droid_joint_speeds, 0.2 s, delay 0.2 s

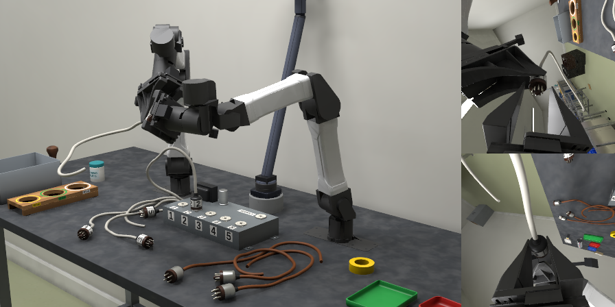R joints 42 10 57 66 93 -42, 399 -45 326, 57 45 -68, -82 26 -51, 31. L joints 21 11 93 -12 24 55, 405 -12 330, 5 -100 -2, 54 4 -84, 47. Camera 1539 1266 692, -71 -65 -25, -67 74 -2

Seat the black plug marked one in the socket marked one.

[0.00, 0.00, 0.00, 0.00, 0.00, 0.00, 0.72, 0.01, 0.01, 0.00, 0.00, 0.01, 0.00, 0.38]
